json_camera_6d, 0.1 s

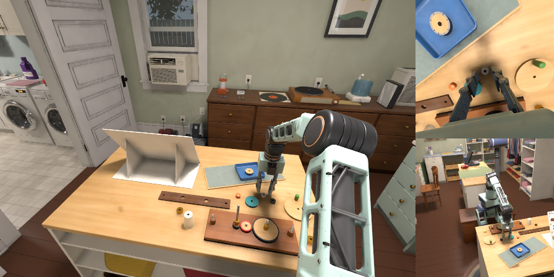R 254 226 860, -1 85 52, 99 10 -14, 38. Base. Camera 684, 0 -85 -52
{"arm": {"position": [0.254, 0.226, 0.860], "rotation": [0.171, -0.514, 0.841, 0.985, 0.095, -0.142], "gripper": 0.038}, "base": [0.000, 0.000, 0.000]}

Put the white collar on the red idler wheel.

{"arm": {"position": [0.255, 0.236, 0.865], "rotation": [0.170, -0.513, 0.841, 0.985, 0.095, -0.142], "gripper": 0.038}, "base": [0.000, 0.000, 0.000]}
